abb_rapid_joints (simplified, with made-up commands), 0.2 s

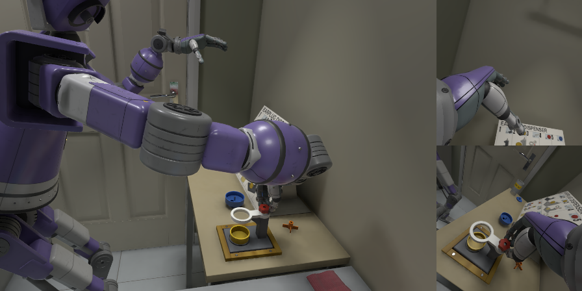R joints 103 65 -94 68 -51 71 91, 498 -368 112, 0 -1 -100, 15 99 0, 11, tips 8 34 122, 24 64 125, 6 56 122, -10 43 55. L joints 65 37 -6 116 64 -55 47, 564 139 451, 37 -83 -41, -85 -11 -52, 96, tips 15 12 123, 21 -106 124, 4 -106 125, -13 -107 122. Torso joints 448. Base. Camera 101 -815 532, 43 81 -40, 89 -45 6
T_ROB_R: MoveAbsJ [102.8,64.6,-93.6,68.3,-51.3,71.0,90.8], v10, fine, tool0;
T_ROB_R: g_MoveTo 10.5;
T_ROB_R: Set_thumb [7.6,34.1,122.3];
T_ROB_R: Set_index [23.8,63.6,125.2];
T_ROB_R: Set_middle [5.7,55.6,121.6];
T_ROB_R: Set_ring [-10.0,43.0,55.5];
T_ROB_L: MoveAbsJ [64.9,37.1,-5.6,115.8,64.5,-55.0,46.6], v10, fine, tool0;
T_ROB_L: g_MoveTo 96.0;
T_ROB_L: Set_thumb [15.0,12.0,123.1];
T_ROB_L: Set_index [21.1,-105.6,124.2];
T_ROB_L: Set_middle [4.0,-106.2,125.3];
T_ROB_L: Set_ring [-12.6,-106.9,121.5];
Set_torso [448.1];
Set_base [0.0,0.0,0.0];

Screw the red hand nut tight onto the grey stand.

T_ROB_R: MoveAbsJ [102.4,70.4,-94.0,77.7,-53.4,59.8,104.4], v200, fine, tool0;
T_ROB_R: g_MoveTo 0.0;
T_ROB_R: Set_thumb [22.6,48.1,118.3];
T_ROB_R: Set_index [22.1,52.8,121.2];
T_ROB_R: Set_middle [5.6,55.7,121.7];
T_ROB_R: Set_ring [-9.9,42.5,55.6];
T_ROB_L: MoveAbsJ [64.8,37.2,-5.5,115.8,64.5,-55.0,46.6], v10, fine, tool0;
Set_base [-0.2,-0.1,0.0];
